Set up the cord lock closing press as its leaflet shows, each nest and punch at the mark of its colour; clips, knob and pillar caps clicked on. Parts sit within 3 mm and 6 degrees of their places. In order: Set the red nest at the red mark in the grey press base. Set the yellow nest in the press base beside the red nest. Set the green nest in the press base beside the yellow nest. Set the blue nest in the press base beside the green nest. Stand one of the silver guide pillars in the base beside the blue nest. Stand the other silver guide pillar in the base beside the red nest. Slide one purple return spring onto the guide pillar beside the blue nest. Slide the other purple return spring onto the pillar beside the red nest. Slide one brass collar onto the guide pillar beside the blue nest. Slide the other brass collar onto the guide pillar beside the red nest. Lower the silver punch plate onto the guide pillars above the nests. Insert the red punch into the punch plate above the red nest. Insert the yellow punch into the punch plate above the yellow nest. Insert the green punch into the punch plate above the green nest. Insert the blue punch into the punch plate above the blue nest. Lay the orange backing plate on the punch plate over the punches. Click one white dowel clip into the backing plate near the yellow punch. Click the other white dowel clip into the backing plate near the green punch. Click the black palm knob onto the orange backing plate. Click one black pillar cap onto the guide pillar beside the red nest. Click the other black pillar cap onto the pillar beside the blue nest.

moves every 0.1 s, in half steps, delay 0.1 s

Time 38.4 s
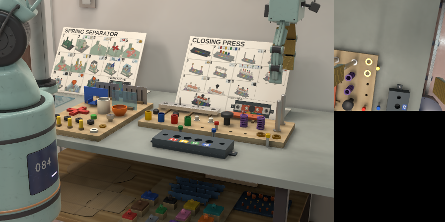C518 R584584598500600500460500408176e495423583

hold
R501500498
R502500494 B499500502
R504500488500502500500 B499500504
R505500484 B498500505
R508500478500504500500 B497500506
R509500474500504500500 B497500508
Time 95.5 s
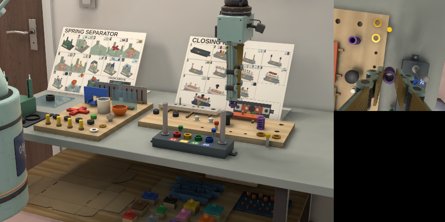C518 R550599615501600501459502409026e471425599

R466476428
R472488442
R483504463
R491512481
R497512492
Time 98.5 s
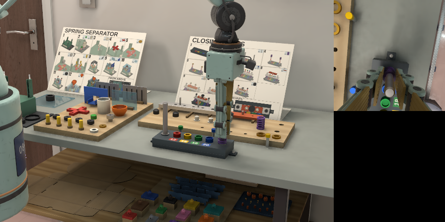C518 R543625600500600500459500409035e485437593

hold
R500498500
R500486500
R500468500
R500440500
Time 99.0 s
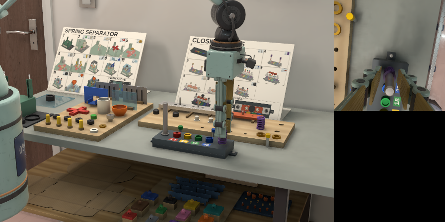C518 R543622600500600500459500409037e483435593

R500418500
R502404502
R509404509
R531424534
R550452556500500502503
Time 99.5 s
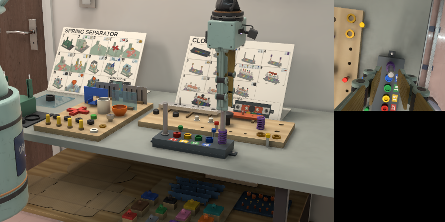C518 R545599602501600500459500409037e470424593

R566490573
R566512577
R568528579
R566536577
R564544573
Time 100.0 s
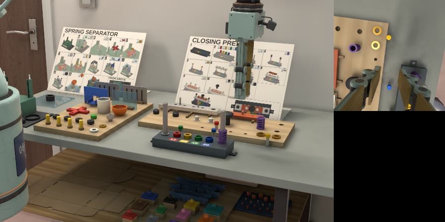C518 R562601622498600499459499409040e480435605

R562550572
R559556568
R555558562
R544554549
R533548538
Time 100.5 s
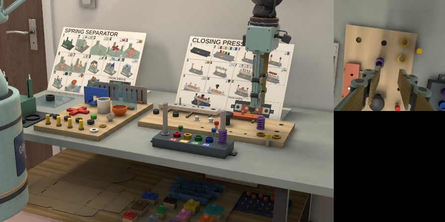C518 R577614638498600499459498409040e493452615

R520538523
R509528511
R502514504
hold
hold
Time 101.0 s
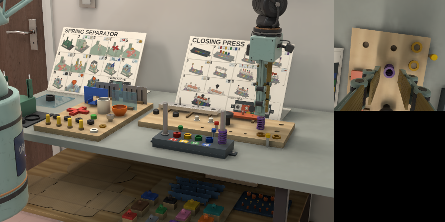C518 R580620641500600500459500409040e496456617

hold
R500514500
R500526500
R500534500
R500530500
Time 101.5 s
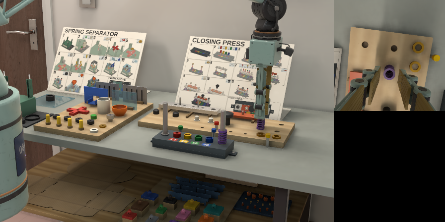C518 R580625641500600500459500409040e497459618

R500522500
R500516500
hold
hold
hold
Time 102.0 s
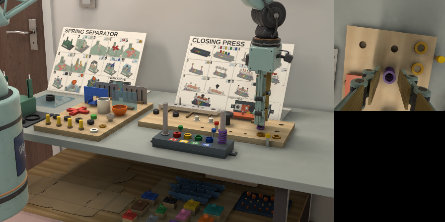C518 R580628641500600500459500409040e499461618

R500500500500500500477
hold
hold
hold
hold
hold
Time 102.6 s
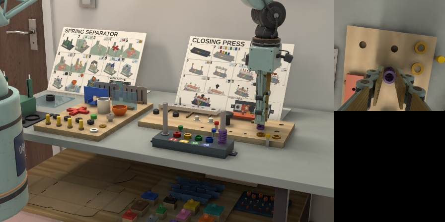C518 R580628641500600500459500409026e499461618

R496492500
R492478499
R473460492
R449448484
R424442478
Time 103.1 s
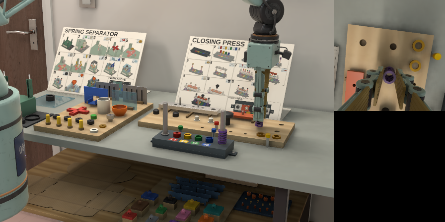C518 R576623640500600500459500409027e493453616

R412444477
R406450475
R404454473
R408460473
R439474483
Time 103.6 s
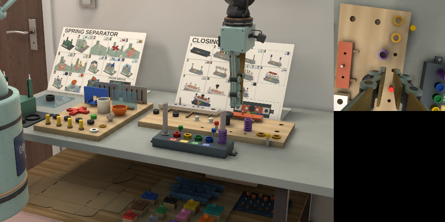C518 R552609633502600501459502409017e476432612

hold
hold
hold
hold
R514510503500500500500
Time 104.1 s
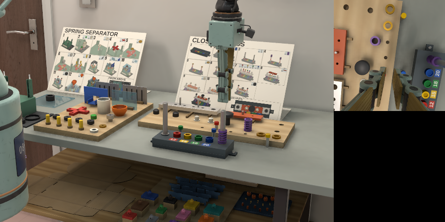C518 R547607632500600500459500409017e475431611

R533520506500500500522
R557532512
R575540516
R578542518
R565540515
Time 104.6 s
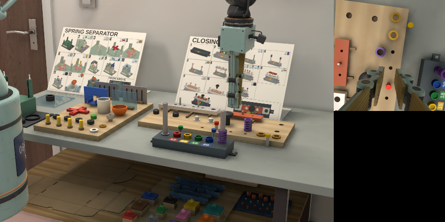C518 R560614635499600500459499409038e486443614

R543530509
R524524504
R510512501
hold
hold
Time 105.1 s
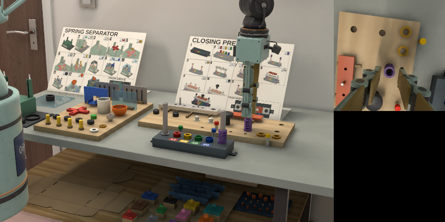C518 R568621636499600500459500409039e491450615

hold
R500512500
R500524498
R500532498
R500530500
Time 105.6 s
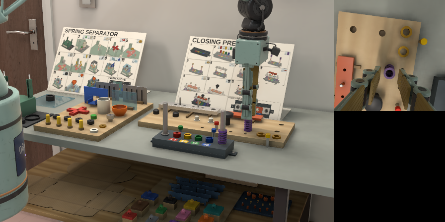C518 R568624636500600500459500409039e493452615

R500522500
R500516500
R500506500
hold
R500500500
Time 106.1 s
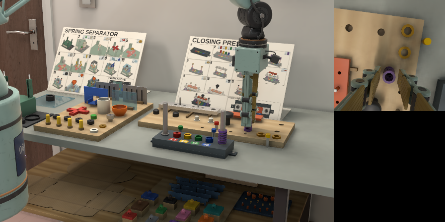C518 R568628636500600500459500409039e494454616

R500500500500500500478
hold
hold
hold
hold
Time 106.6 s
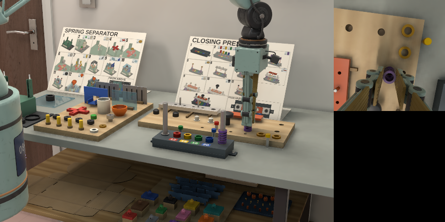C518 R568628636500600500459500409026e494454616

hold
R496492500
R492478499
R475458494
R449446486
R426438481
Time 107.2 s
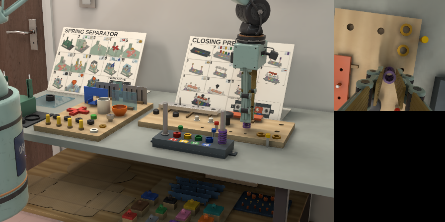C518 R565622635501600500459500409026e488446614

R414440478
R408446477
R406450475
R404452475
R402454475
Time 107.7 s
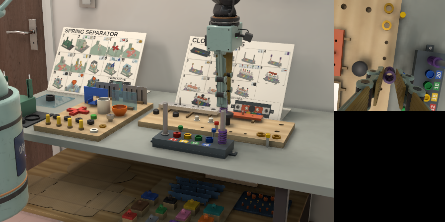C518 R541607629503600501459502409026e470426609

R402458473
R400460473
R400464475
R400468475
R410478477
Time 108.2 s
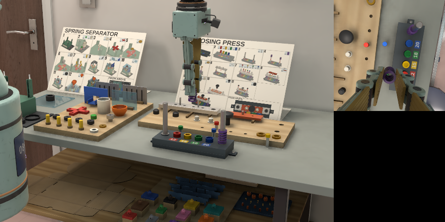C518 R515597623502600501459502409026e450411604

R422488480
R443500486
R465510491
R484514495
hold
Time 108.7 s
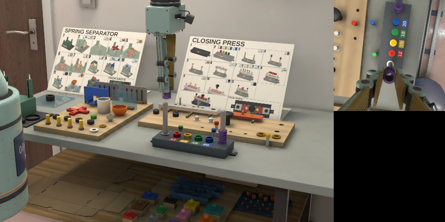C518 R499596619501600500459501409026e444408603

hold
hold
hold
R500506502
R500512502
R500518500
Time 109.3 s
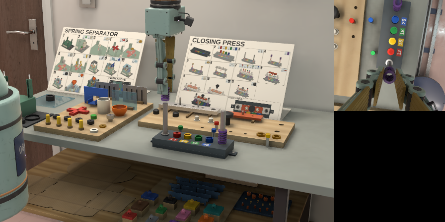C518 R499597619500600500459500409026e446409603

R500518500
R502518500
R500522500
R500530500
R500540500
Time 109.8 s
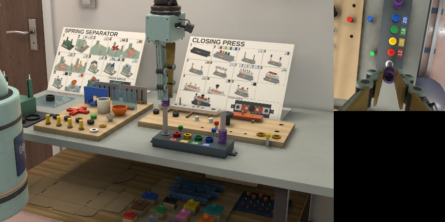C518 R499603619500600500459500409026e451412605

R500546500
R500548500
R500550500
R500550500
R500546500
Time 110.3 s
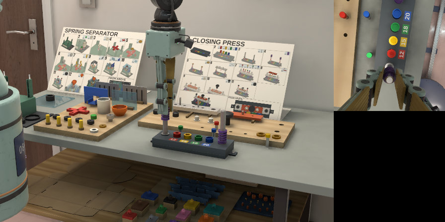C518 R499615619500600500459500409026e463420608

R500542500
R500532500
R500526500
hold
R500504500
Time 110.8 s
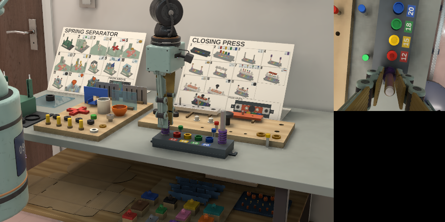C518 R499625619500600500459500409026e469426610

hold
hold
R500502500500500500511
hold
hold
hold
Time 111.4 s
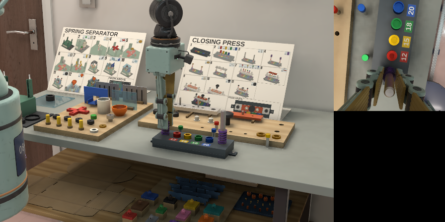C518 R499625619500600500459500409031e469426610

hold
hold
R500496500
R500482500
R500460500
R498430500
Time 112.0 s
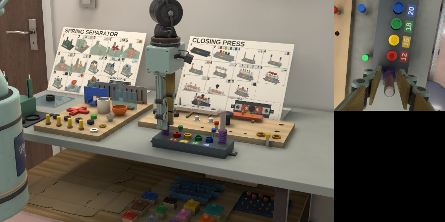C518 R499622619500600500459500409037e466423609

R502408500
R514400501
R534408503
R569440505
R599478507500500502504
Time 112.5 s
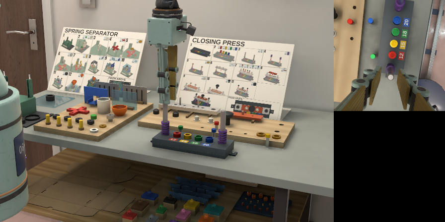C518 R504599619501600500459501409037e450411604

R615510509
R615524509
R613532508
R611538508500500496500
R609542508
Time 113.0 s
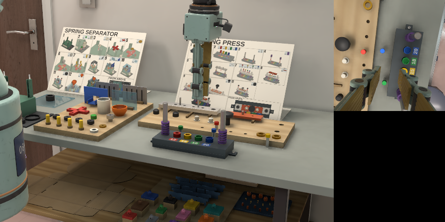C518 R533602621498600500459499409041e468424605

R607548508
R607552506
R605554506
R601558506
R595560507
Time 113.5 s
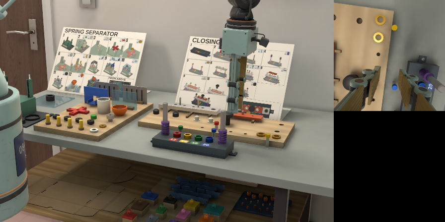C518 R560615623497600500459499409041e488443607

R579558506
R563552505
R540542503
R520532500
R508516499
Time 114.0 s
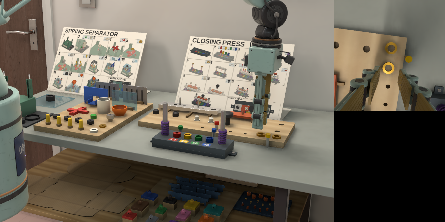C518 R576627625498600500459499409041e499457608

hold
hold
hold
R500512500
R500524498
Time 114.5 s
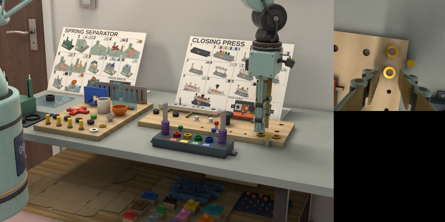C518 R577629624500600500459500409041e499458608

R500526500
R502516500
R500506500
R500504500
hold
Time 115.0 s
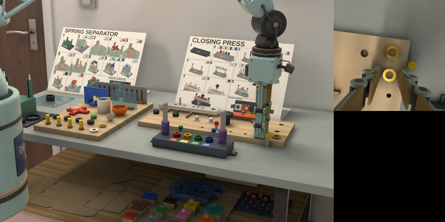C518 R577633624500600500459500409041e500460608

R500500500500500500478
hold
hold
hold
hold
hold
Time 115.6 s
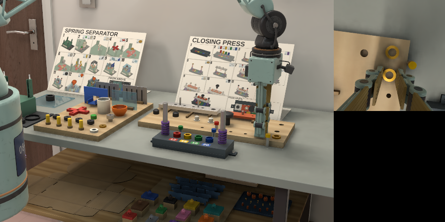C518 R577633624500600500459500409028e500460608

R500498500
R500482500
R496462496
R483436487
R470418478
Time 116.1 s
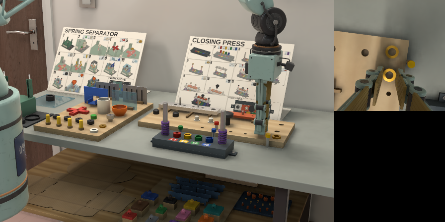C518 R576628624500600500459500409028e497454607

R453412467
R441416458
R432428451
R426434445
R421448442
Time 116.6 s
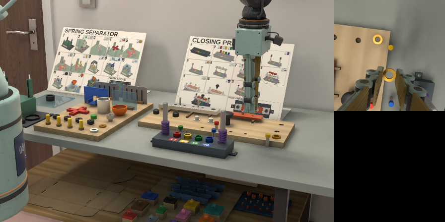C518 R562607614502600501459502409028e480433599

R421458442
R428476449
R441492456
R462508473
R481516485
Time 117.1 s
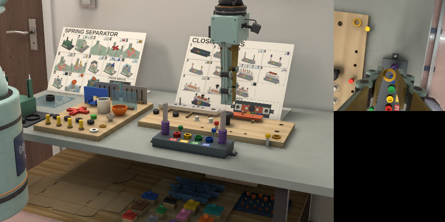C518 R544599601502600501459502409028e469423592

R492516495
hold
hold
hold
R500506500
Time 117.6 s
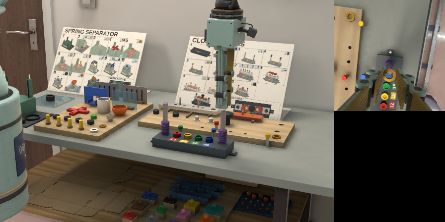C518 R542602599500600500459500409028e470424592

R502512500
R502516500
R500518500
R500520500
R500526500
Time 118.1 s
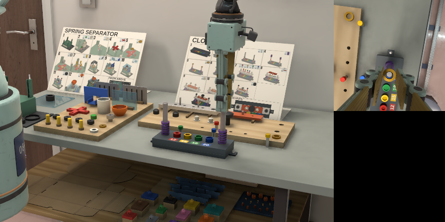C518 R543605599500600500459500409028e473426592

R500534500
R500540500
R500542500
R500542500
R500538500
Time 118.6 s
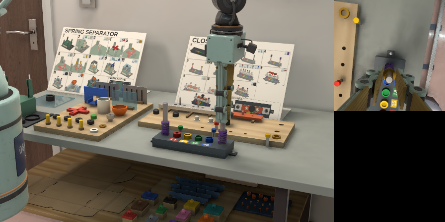C518 R543615599499600500459500409028e479432593

R500528500
R500514500
hold
hold
R500500500500500500511
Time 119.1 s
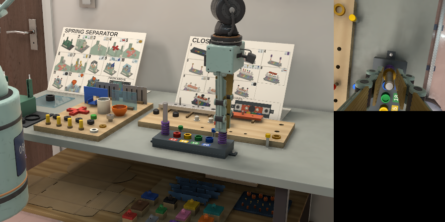C518 R543620599500600500459500409028e482434593

hold
hold
hold
R500498500
R500484500
